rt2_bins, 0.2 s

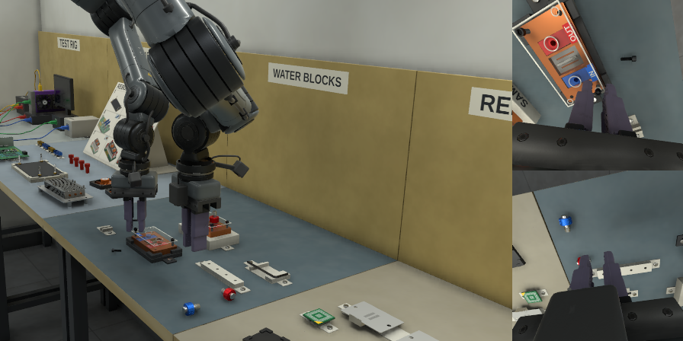R 246 -236 112, -1 0 -100, 0 100 0, 18. L 269 57 49, 0 0 -100, -81 59 0, 16. Base. Camera -278 -1084 505, 59 76 -25, 79 -61 3

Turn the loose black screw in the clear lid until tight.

0 128 128 128 128 128 128 205 127 127 128 128 128 213 211 128 128 128
